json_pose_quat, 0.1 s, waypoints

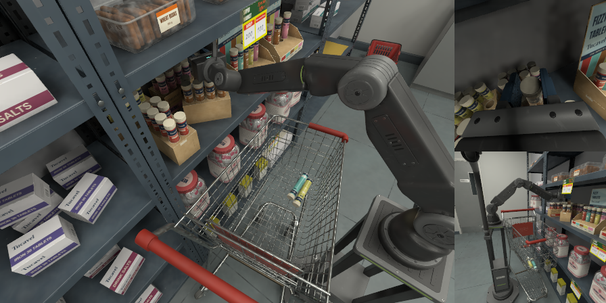R 726 -67 1147, 94 -34 -5, -34 -94 -5, 33. Camera 215 395 1505, 42 -47 -78, -79 -62 -5
{"arm": {"position": [0.726, -0.067, 1.147], "rotation": [0.104, 0.712, -0.143, 0.680], "gripper": 0.033}}

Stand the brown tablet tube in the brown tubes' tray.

{"arm": {"position": [0.737, -0.067, 1.132], "rotation": [0.109, 0.721, -0.139, 0.671], "gripper": 0.032}}
